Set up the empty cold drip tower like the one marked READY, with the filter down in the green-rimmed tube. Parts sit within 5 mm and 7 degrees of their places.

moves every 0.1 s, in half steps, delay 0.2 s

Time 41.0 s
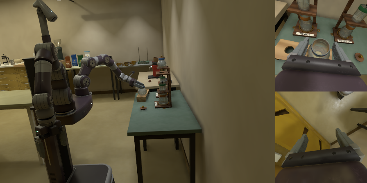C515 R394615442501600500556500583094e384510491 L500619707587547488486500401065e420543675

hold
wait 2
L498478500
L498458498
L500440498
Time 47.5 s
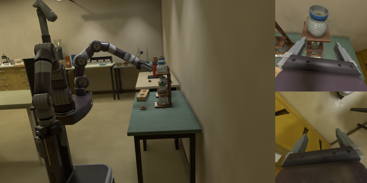C515 R394615442501600500556500583094e384510491 L519576654584551482479500402094e414514639

L454598481502510508500
L454600483502510508500
L454600483502508508500
L456600482502508508500
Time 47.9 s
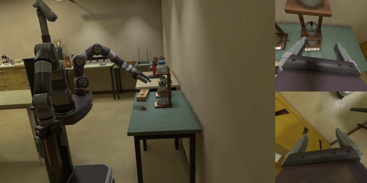C515 R394615442501600500556500583094e384510491 L509598650580556477472501404094e415521640

L456598482502510508500
L456596484502510508500
L456594486502508508500
L462582486502508506500
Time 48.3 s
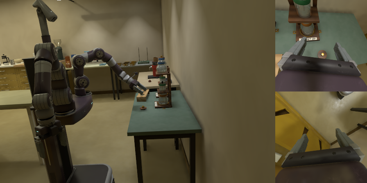C515 R394615442501600500556499583094e384510491 L500619645575561473466500406094e418531642

L470560488502506504500
L482538494
L490516498
hold
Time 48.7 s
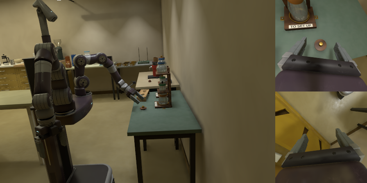C515 R394615442501600500556500583094e384510491 L492635642571564470461500408094e421538644

hold
hold
hold
hold
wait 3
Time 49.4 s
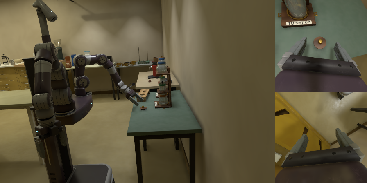C515 R394615442501600500556500583094e384510491 L492636642571564470461500408094e420538644

L500500502
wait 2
L508510498500500500466
L518520494500500500460
L524528490500500500460
L526528490500500500484
L522524490
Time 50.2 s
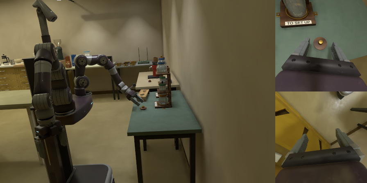C515 R394615442501600500556499583094e384510491 L495639641571564470461500408049e424542644

L514518494
L506510496500500500500
hold
hold
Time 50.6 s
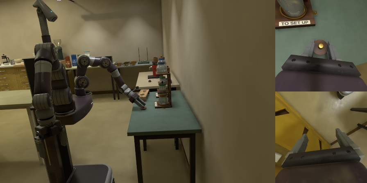C515 R394615442501600500556500583094e384510491 L499644639571564470461500408042e427546644

L500498502500500500468
hold
hold
hold
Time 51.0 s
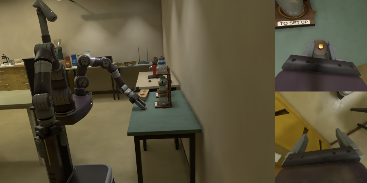C515 R394615442501600500556500583094e384510491 L499644639570564470461500408017e427546644

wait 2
L500478500
L502454500
L508432500500504500500
L514418500500508500500
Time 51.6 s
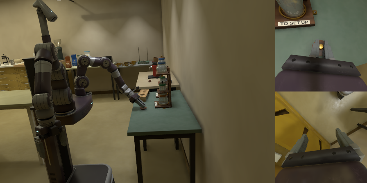C515 R394615442501600500556500583094e384510491 L499641639571564470461500408016e426543643

L520404500500510500500
L526394500500512500500
L528392500498512500500
L530390500498510500500
